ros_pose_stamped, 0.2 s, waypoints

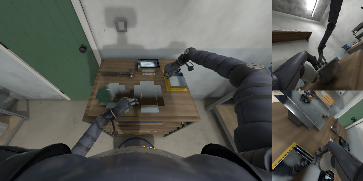R 627 -263 63, 5 -14 -99, -1 99 -14, 0, tips 16 40 124, 24 53 125, 8 52 125, -10 43 56, -22 42 51. L 377 0 90, 49 -72 -49, -28 41 -87, 6, tips 16 -34 124, 23 -56 125, 6 -54 123, -10 -43 56, -22 -42 51. Base. Head 0 56. Camera 122 0 615, 56 0 -83, 0 -100 0
right_pose: {position: {x: 0.6268, y: -0.2628, z: 0.0633}, orientation: {x: -0.008, y: 0.997, z: -0.070, w: 0.024}}
right_gripper: {position: 0.0000}
right_thumb: {thumb_x: 0.0163, thumb_y: 0.0398, thumb_z: 0.1241}
right_index: {index_x: 0.0243, index_y: 0.0526, index_z: 0.1250}
right_middle: {middle_x: 0.0080, middle_y: 0.0519, middle_z: 0.1247}
right_ring: {ring_x: -0.0101, ring_y: 0.0434, ring_z: 0.0557}
right_little: {little_x: -0.0221, little_y: 0.0419, little_z: 0.0511}
left_pose: {position: {x: 0.3772, y: 0.0002, z: 0.0898}, orientation: {x: -0.254, y: 0.825, z: -0.482, w: 0.148}}
left_gripper: {position: 0.0057}
left_thumb: {thumb_x: 0.0159, thumb_y: -0.0345, thumb_z: 0.1238}
left_index: {index_x: 0.0227, index_y: -0.0558, index_z: 0.1247}
left_middle: {middle_x: 0.0062, middle_y: -0.0545, middle_z: 0.1231}
left_ring: {ring_x: -0.0105, ring_y: -0.0426, ring_z: 0.0561}
left_little: {little_x: -0.0219, little_y: -0.0416, little_z: 0.0508}
base: {forward: 0.0000, left: 0.0000, turn_left: 0.000}
head: {pan: 0.001, tilt: 0.977}

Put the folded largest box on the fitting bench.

right_pose: {position: {x: 0.6273, y: -0.2629, z: 0.0634}, orientation: {x: -0.008, y: 0.997, z: -0.071, w: 0.025}}
right_thumb: {thumb_x: 0.0192, thumb_y: 0.0691, thumb_z: 0.1094}
right_index: {index_x: 0.0215, index_y: 0.0424, index_z: 0.1208}
right_middle: {middle_x: 0.0046, middle_y: 0.0379, middle_z: 0.1168}
right_ring: {ring_x: -0.0102, ring_y: 0.0437, ring_z: 0.0554}
right_little: {little_x: -0.0217, little_y: 0.0420, little_z: 0.0512}
left_pose: {position: {x: 0.3772, y: 0.0004, z: 0.0822}, orientation: {x: -0.258, y: 0.832, z: -0.469, w: 0.143}}
left_gripper: {position: 0.0267}
left_thumb: {thumb_x: 0.0151, thumb_y: -0.0258, thumb_z: 0.1241}
left_index: {index_x: 0.0238, index_y: -0.0668, index_z: 0.1258}
left_middle: {middle_x: 0.0063, middle_y: -0.0667, middle_z: 0.1253}
left_ring: {ring_x: -0.0105, ring_y: -0.0406, ring_z: 0.0622}
left_little: {little_x: -0.0212, little_y: -0.0396, little_z: 0.0565}
base: {forward: 0.0002, left: 0.0000, turn_left: 0.000}
head: {pan: 0.015, tilt: 0.963}
